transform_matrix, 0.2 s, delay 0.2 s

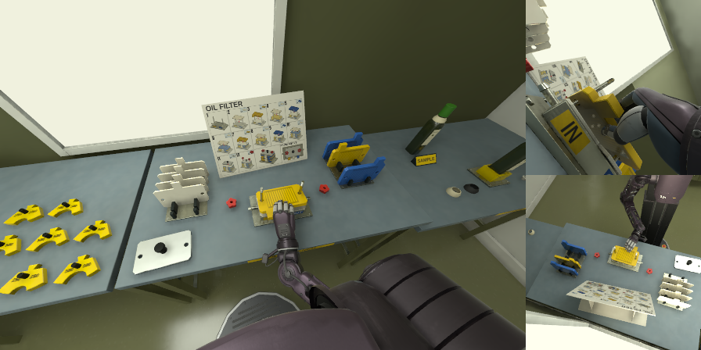R 388 -186 70, 83 -40 -38, 45 10 89, 8, tips 14 28 104, 17 49 105, 4 48 105, -10 44 101, -23 45 91. Base. Head -20 50. Camera 122 -28 601, 60 -22 -77, -34 -94 0
matrix: 0.315 0.452 0.835 0.388 0.912 0.099 -0.398 -0.186 -0.263 0.886 -0.381 0.070; gripper: 0.008; thumb: 0.014 0.028 0.104; index: 0.017 0.049 0.105; middle: 0.004 0.048 0.105; ring: -0.010 0.044 0.101; little: -0.023 0.045 0.091
base: 0.000 0.000 0.000
head: -0.351 0.873

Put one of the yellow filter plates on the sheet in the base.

matrix: 0.310 0.461 0.831 0.387 0.913 0.098 -0.395 -0.186 -0.264 0.882 -0.391 0.067; gripper: 0.000; thumb: 0.011 0.050 0.095; index: 0.017 0.036 0.100; middle: 0.004 0.041 0.101; ring: -0.010 0.042 0.100; little: -0.023 0.046 0.091
